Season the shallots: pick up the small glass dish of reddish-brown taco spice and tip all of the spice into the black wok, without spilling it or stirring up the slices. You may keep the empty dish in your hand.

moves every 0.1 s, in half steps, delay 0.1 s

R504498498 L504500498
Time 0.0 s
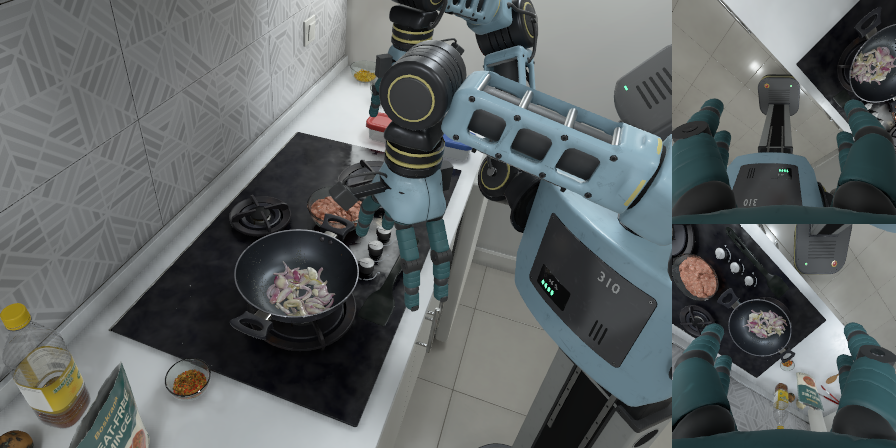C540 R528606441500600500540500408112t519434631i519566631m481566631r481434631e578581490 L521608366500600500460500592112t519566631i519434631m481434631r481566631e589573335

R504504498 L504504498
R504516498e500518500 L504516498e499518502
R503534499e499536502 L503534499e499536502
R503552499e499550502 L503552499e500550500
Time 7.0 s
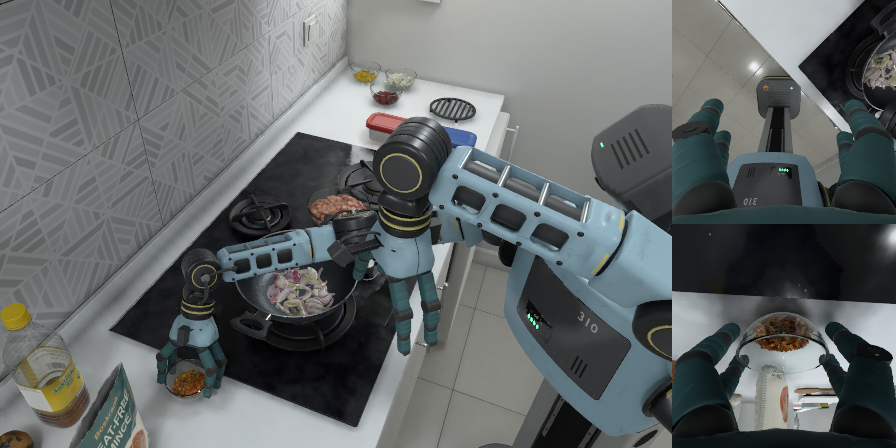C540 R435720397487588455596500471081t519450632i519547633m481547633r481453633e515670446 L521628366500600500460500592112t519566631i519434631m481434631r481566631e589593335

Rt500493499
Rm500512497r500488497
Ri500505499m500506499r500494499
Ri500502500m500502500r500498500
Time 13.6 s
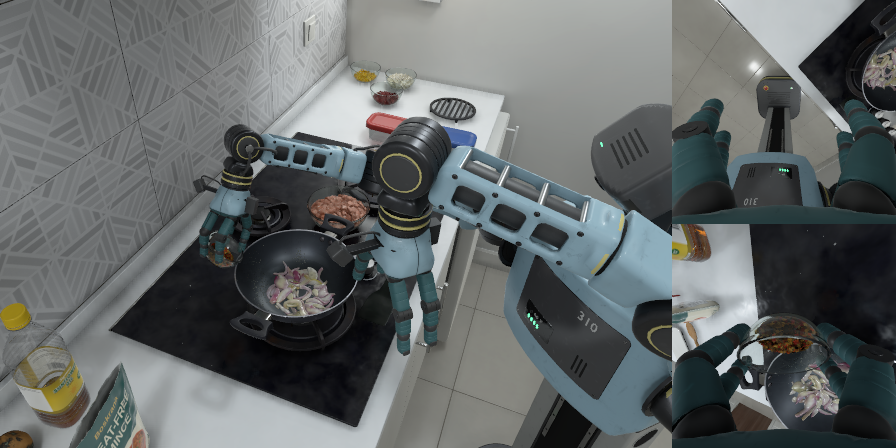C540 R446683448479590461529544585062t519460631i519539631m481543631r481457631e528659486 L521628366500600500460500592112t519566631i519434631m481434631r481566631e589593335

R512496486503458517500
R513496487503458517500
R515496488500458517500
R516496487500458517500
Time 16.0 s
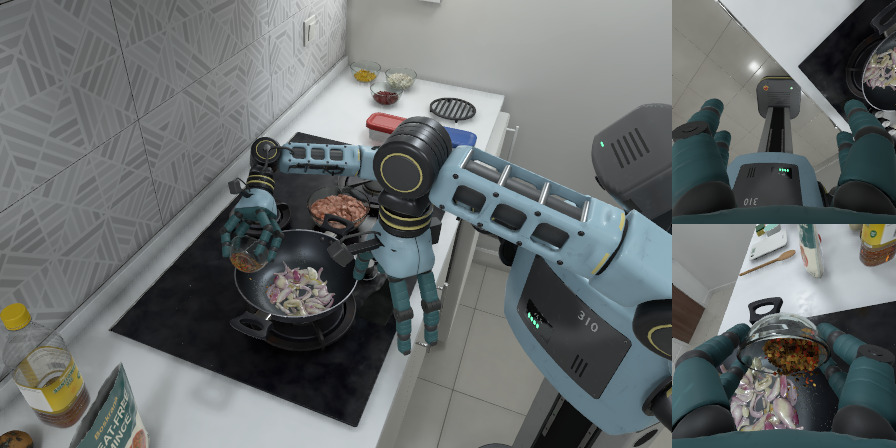C540 R459683445491548413411535528062t519460631i519539631m481543631r481457631e540662497 L521628366500600500460500592112t519566631i519434631m481434631r481566631e589593335

R509502511466494504500t500514498i500477496m500476497r500524497
R509500511466494504500e492538483
R508498513465496505500e492540480
R508492513462496506500
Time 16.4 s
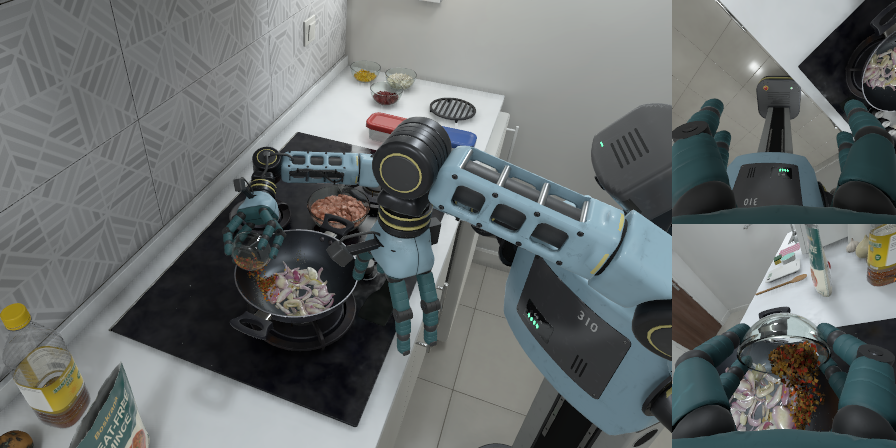C540 R460683448494526404409538516061t519461631i519539631m481544631r481457631e540669495 L521628366500600500460500592112t519566631i519434631m481434631r481566631e589593335

R508486513461496507500
R508478513459494506500
R509474511462494506500
R507474507468494505500
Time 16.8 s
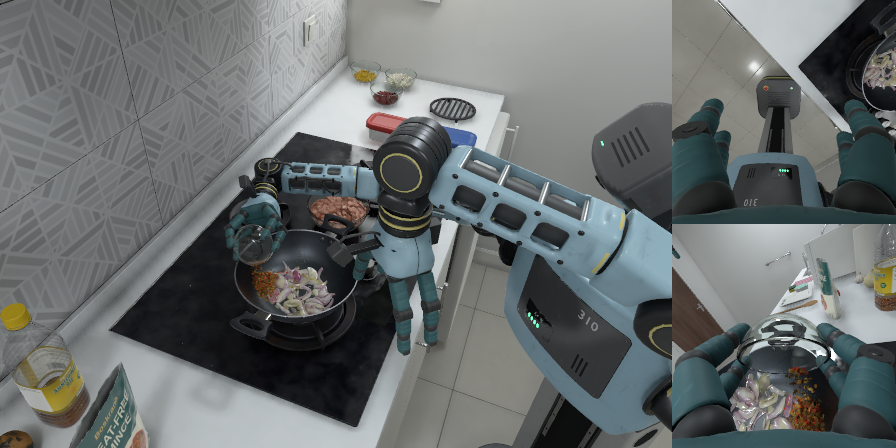C540 R460681450495505400408537507061t519461631i519538631m481544631r481457631e539673492 L521628366500600500460500592112t519566631i519434631m481434631r481566631e589593335

R507480504478496504500
hold
hold
R503496499
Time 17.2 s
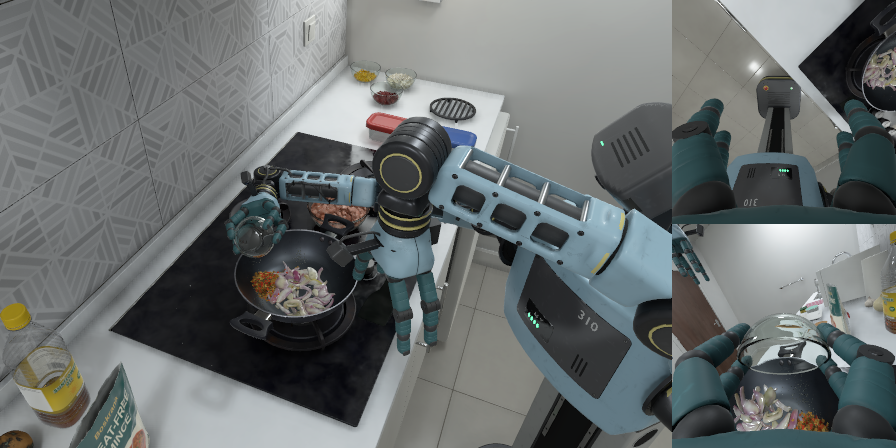C540 R461677452498490401407536498061t519461631i519538631m481544631r481457631e537676489 L521628366500600500460500592112t519566631i519434631m481434631r481566631e589593335

hold
hold
hold
hold
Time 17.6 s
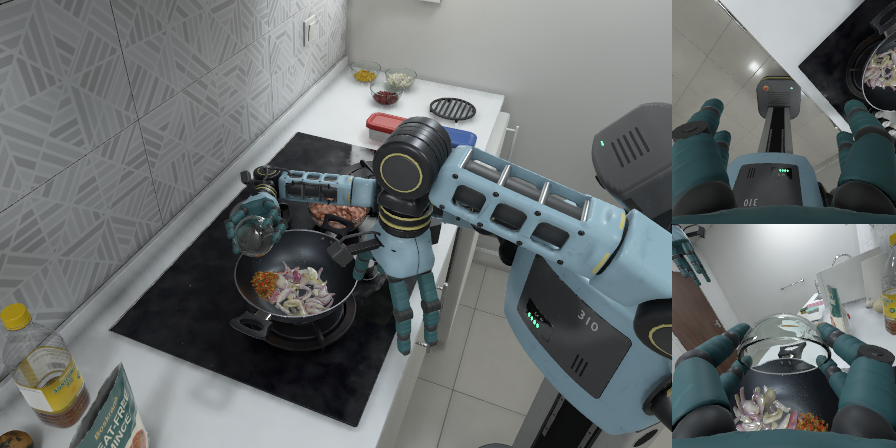C540 R461677452498490401407536498061t519461631i519538631m481544631r481457631e536676488 L521628366500600500460500592112t519566631i519434631m481434631r481566631e589593335

hold
hold
hold
hold
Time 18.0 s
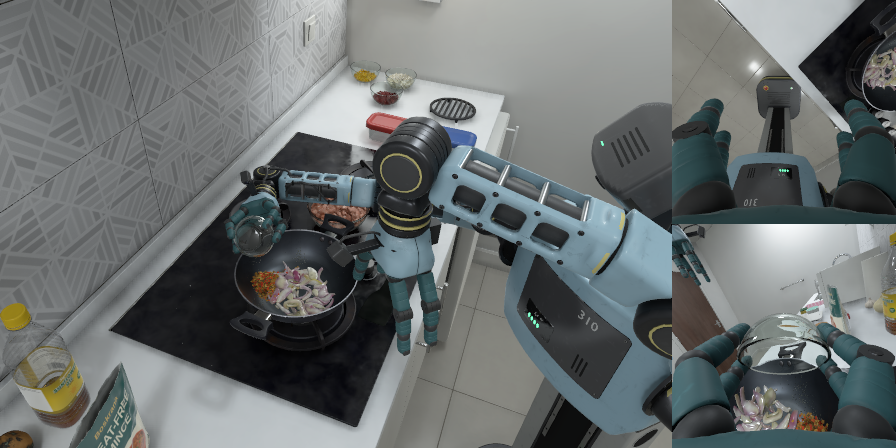C540 R461677452498490401407536498061t519461631i519538631m481544631r481457631e536676488 L521628366500600500460500592112t519566631i519434631m481434631r481566631e589593335

hold
R506496499506500499500
R506492499513500499500
R507488500527500499500
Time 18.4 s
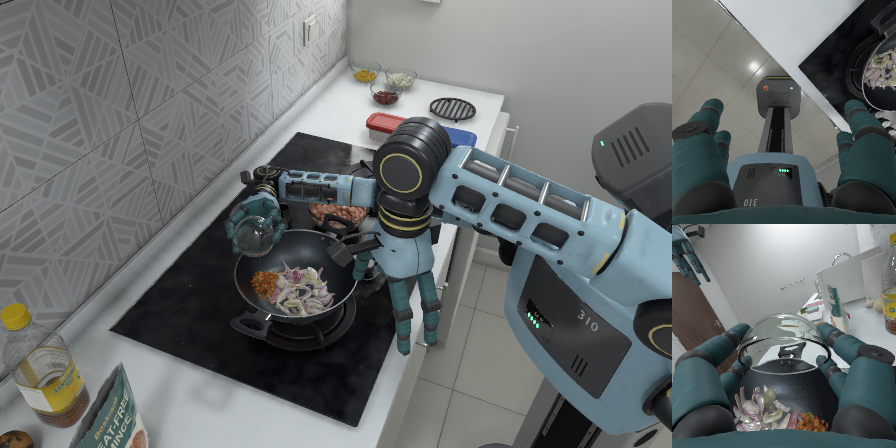C540 R461677452498491400407536499061t519461631i519538631m481544631r481457631e537675489 L521628366500600500460500592112t519566631i519434631m481434631r481566631e589593335

R509484501537500499500
R512482503544500499500
R515482506546502497500
R519484508546502497500
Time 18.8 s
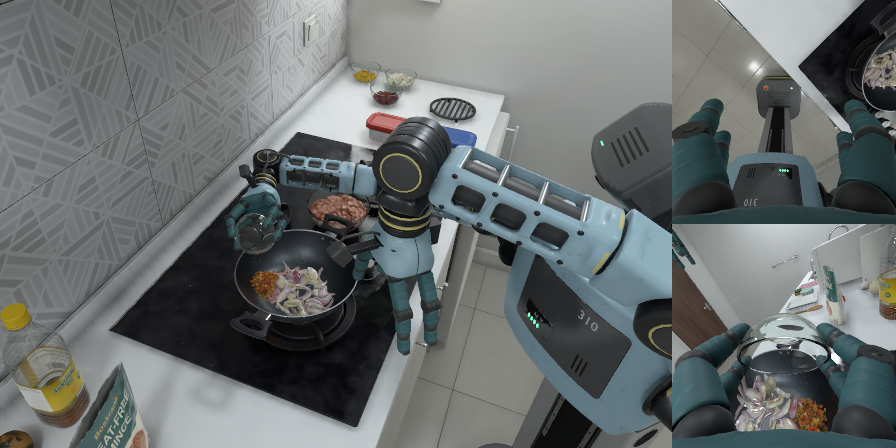C540 R461675452498510401407536505061t519461631i519538631m481544631r481457631e538670493 L521628366500600500460500592112t519566631i519434631m481434631r481566631e589593335

R520484509546502497500
R524484511547500498500
R527484514547500498500
R530484516546500497500
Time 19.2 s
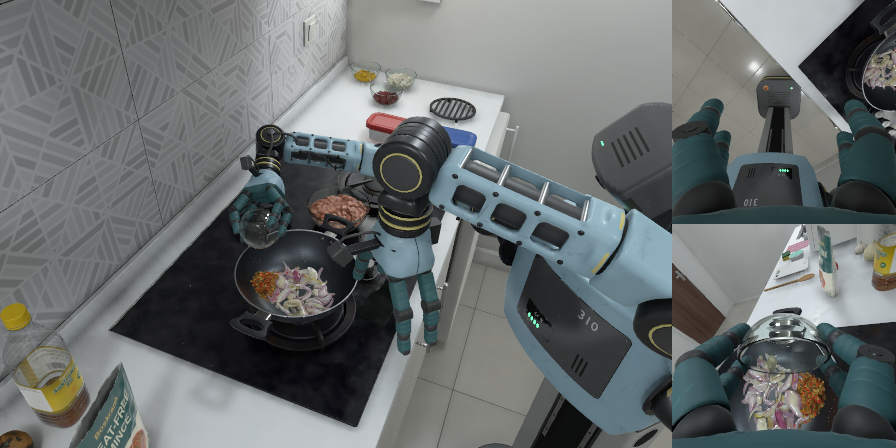C540 R464674454498537407408535516061t519461631i519538631m481544631r481457631e542661498 L521628366500600500460500592112t519566631i519434631m481434631r481566631e589593335

R534484518546500497500
R535486519546500497500
R539486521546500497500
R542488524546500497500
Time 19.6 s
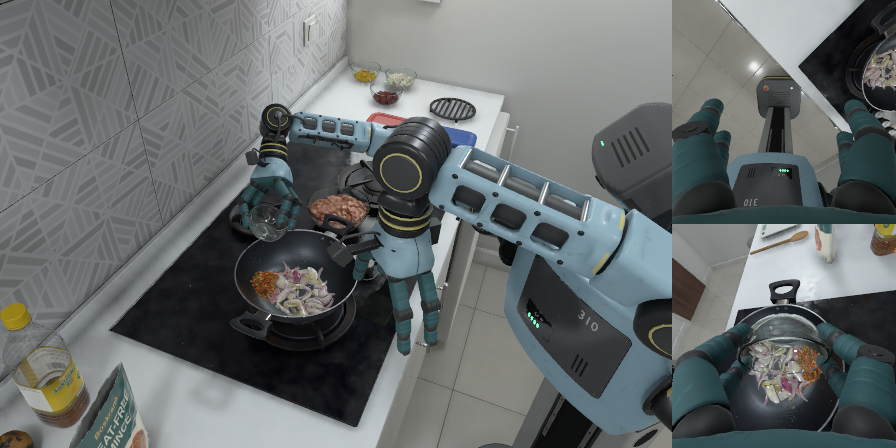C540 R469672458499562421408531526061t519461631i519538631m481544631r481457631e545652501 L521628366500600500460500592112t519566631i519434631m481434631r481566631e589593335

R545488526546498497500
R549488528546498497500
R550488529546500497500e529448507
R554490531547500498500e534446506
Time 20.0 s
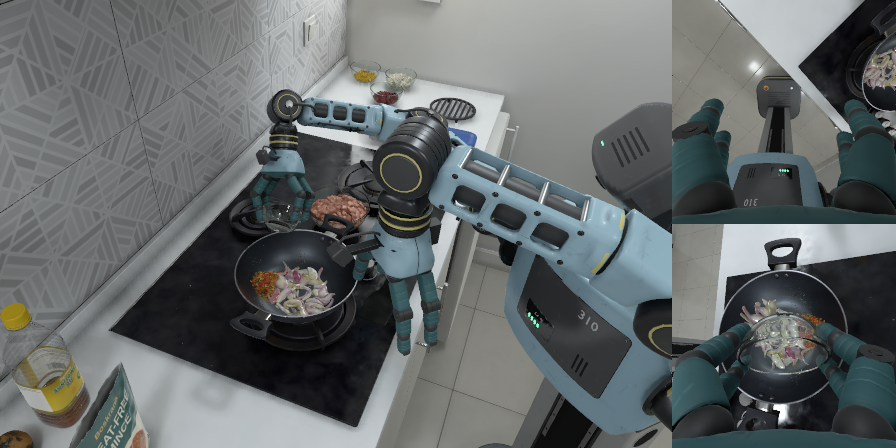C540 R476671463500581442409524533061t519461631i519538631m481544631r481457631e550643503 L521628366500600500460500592112t519566631i519434631m481434631r481566631e589593335

R557492534547500498500
R560492536546500497500
R562490537546500497500
R565492539547500495500
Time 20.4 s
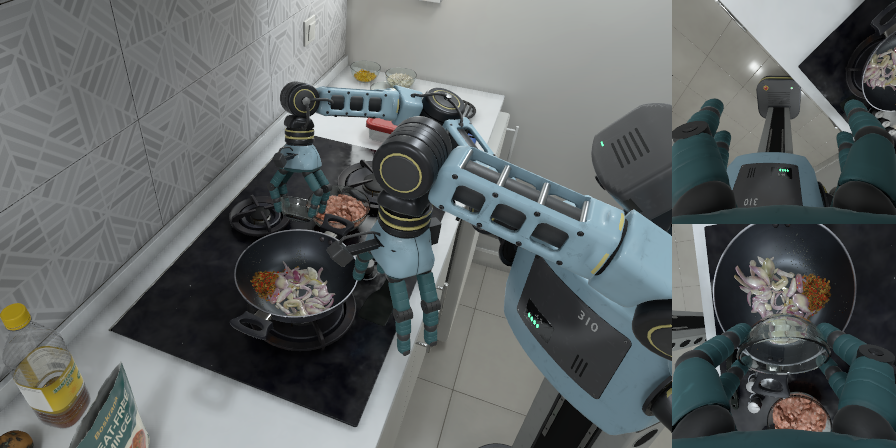C540 R486670470501595470409513540061t519461631i519538631m481544631r481457631e560630505 L521628366500600500460500592112t519566631i519434631m481434631r481566631e589593335

R566492542547500495500
R566494542544498496500
R562494540538500497500
R549496531529500496500
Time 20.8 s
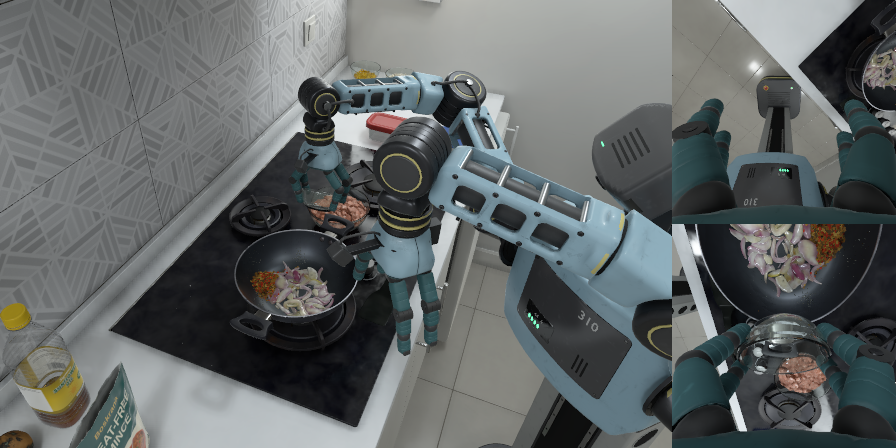C540 R496669477503600494409505542061t519461631i519538631m481544631r481457631e567623504 L521628366500600500460500592112t519566631i519434631m481434631r481566631e589593335

R534496521521500497500
R519496511
hold
hold
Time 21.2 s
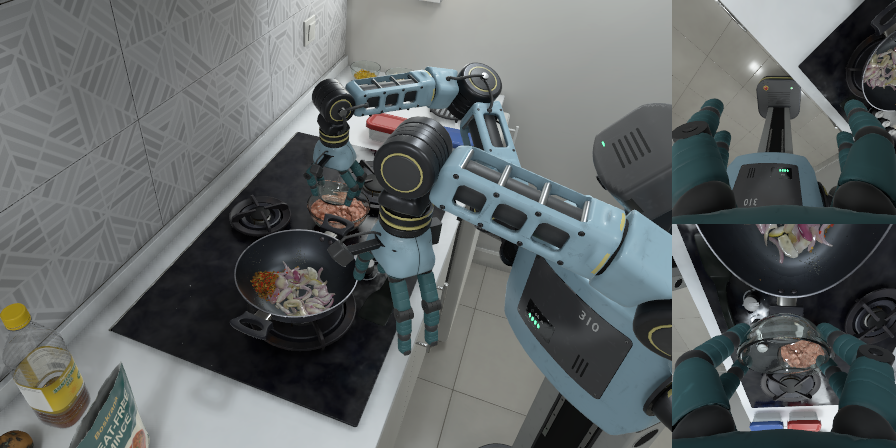C540 R503669482504599509409500542061t519461631i519538631m481544631r481457631e573619503 L521628366500600500460500592112t519566631i519434631m481434631r481566631e589593335

hold
hold
hold
R502498497
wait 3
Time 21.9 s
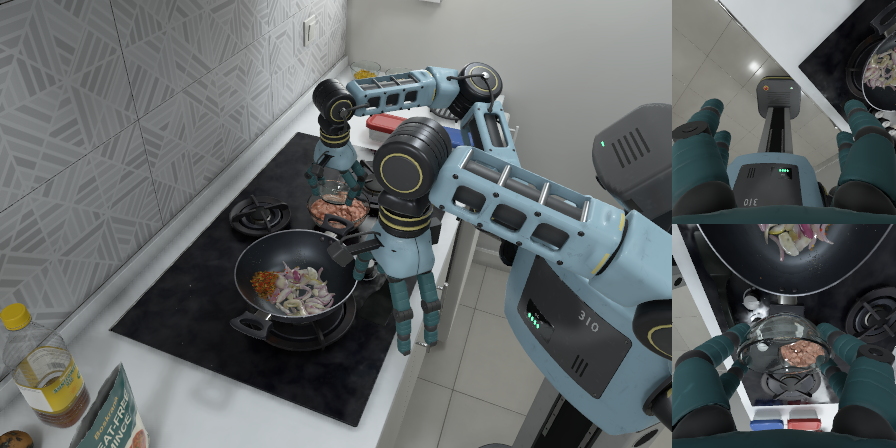C540 R503669482504599509409500542061t519461631i519538631m481544631r481457631e572619503 L521628366500600500460500592112t519566631i519434631m481434631r481566631e589593335

hold
hold
hold
hold
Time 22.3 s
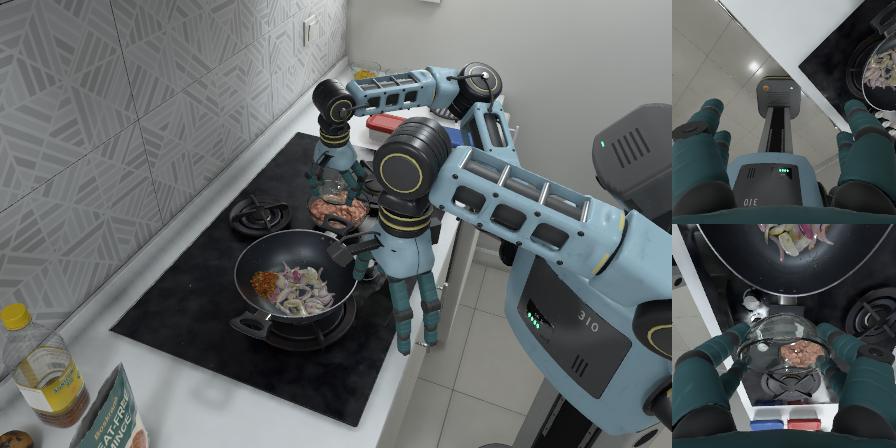C540 R503669482504599509409500542061t519461631i519538631m481544631r481457631e572619503 L521628366500600500460500592112t519566631i519434631m481434631r481566631e589593335

hold
hold
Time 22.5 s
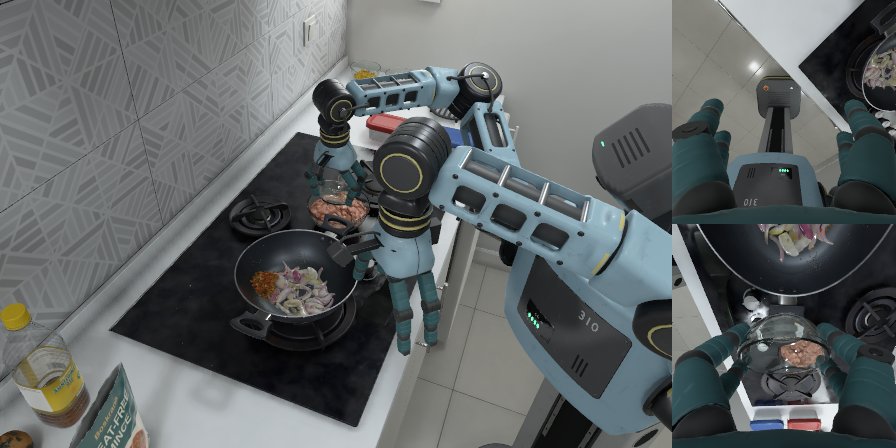C540 R503669482504599509409500542061t519461631i519538631m481544631r481457631e572619503 L521628366500600500460500592112t519566631i519434631m481434631r481566631e589593335

hold
hold
hold
hold
hold
hold
hold
hold
hold
hold
hold
hold
hold
hold
hold
hold
hold
hold
hold
hold
hold
hold
hold
hold
hold
hold
hold
Rt499513499i501477496m501476497r501524497
Ri501477496m501476497r501524497
Ri501477496m501476497r501524497
Ri501477496m501476497r501524497
Ri501477496m501476497r501524497
Ri501477496m501476497r501524497
Ri501477496m501476497r501524497
Ri501477496m501476497r501524497
Ri501477496m501476497r501524497
Ri501477496m501476497r501524497
Ri501477496m501476497r501524497
Ri501477496m501476497r501524497
Ri501478496m501476497r501524497
Ri501478496m501476497r501524497
Ri501478496m501476497r501524497
Ri501478496m501476497r501524497
Ri501478496m501476497r501524497
Ri501478496m501476497r501524497
Ri501478496m501476497r501524497
Ri501478496m501476497r501524497
Ri501478496m501476497r501524497
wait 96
done
